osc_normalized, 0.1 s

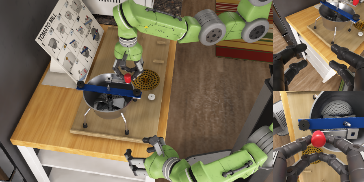R 512 -151 224, 0 0 -100, 93 -36 0, 18, tips 18 -17 146, 18 17 146, -18 5 142, -18 -5 141. L 534 168 222, 38 -72 -58, -88 -47 0, 44, tips 18 30 146, 18 -30 146, -18 -30 146, -18 30 146. Base. Camera 629 595 1003, -12 -64 -76, -98 19 0

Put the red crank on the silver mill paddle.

[0.005, -0.004, -0.004, 0.000, 0.000, 0.000, 0.95, 0.000, 0.000, 0.000, 0.000, 0.000, 0.000, 0.000, 0.000, 0.000, 0.000, 0.000, 0.000, 0.000, 0.000, 0.000, 0.000, 0.000, 0.000, 0.29, 0.000, 0.000, 0.000, 0.000, 0.000, 0.000, 0.000, 0.000, 0.000, 0.000, 0.000, 0.000, 0.000, 0.000, 0.000]
